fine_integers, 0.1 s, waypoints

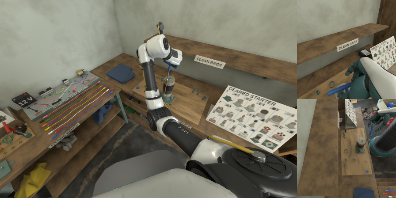R 573 -301 415, 63 -13 -76, -20 -98 0, 27, tips 15 18 124, 15 76 126, 6 44 74, -10 40 66, -21 39 59. Base. Head -15 50. Camera 69 -22 724, 62 -17 -77, -27 -96 0
57282,-30058,41471,28695,-2818,10532,2725,1503,1756,12437,1482,7610,12594,639,4351,7442,-999,4007,6611,-2103,3937,5922,0,0,0,-2699,8700

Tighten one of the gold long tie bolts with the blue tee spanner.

57208,-30152,41498,30209,5680,10911,2669,1562,1710,12440,1473,7578,12592,634,4356,7477,-985,4022,6577,-2070,3940,5922,-25,-4,5,-2839,8705
